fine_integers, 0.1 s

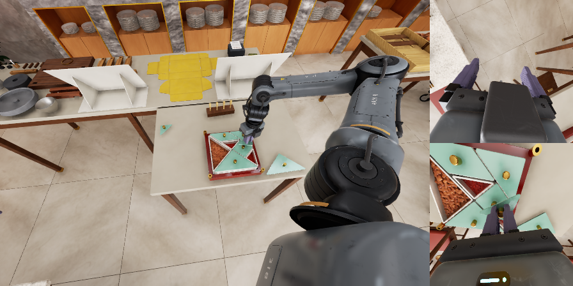R 257 -506 121, 0 0 -100, -56 -83 0, 14. L 774 227 284, 50 0 -87, 0 -100 0, 94. Base. Head -61 58. Camera 193 -60 773, 25 -46 -85, -88 -48 0
25723,-50564,12121,30027,-9208,-64,1409,77382,22711,28384,30326,11,8129,9400,0,0,0,-10675,10192

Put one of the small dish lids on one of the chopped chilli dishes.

30717,-49060,12021,27477,-15105,32,0,77388,22713,28415,30317,8,8130,9400,-7,-4,-3,-10667,10192
